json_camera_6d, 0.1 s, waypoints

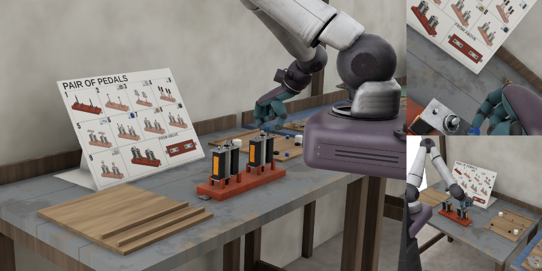R 178 -10 1456, -1 97 24, -74 -17 65, 1, tips 18 34 106, 18 56 108, 7 45 63, -10 43 56, -22 41 51. Base. Camera 1261, 1 -97 -24
{"arm": {"position": [0.178, -0.010, 1.456], "rotation": [-0.673, 0.169, -0.720, -0.740, -0.168, 0.652], "gripper": 0.001, "thumb": [0.018, 0.034, 0.106], "index": [0.018, 0.056, 0.108], "middle": [0.007, 0.045, 0.063], "ring": [-0.010, 0.043, 0.056], "little": [-0.022, 0.041, 0.051]}, "base": [0.000, 0.000, 0.000]}

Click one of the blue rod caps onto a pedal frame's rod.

{"arm": {"position": [0.177, -0.006, 1.459], "rotation": [-0.673, 0.191, -0.715, -0.739, -0.201, 0.643], "gripper": 0.001, "thumb": [0.018, 0.040, 0.104], "index": [0.019, 0.050, 0.105], "middle": [0.007, 0.045, 0.063], "ring": [-0.010, 0.043, 0.055], "little": [-0.021, 0.041, 0.051]}, "base": [0.000, 0.000, 0.000]}
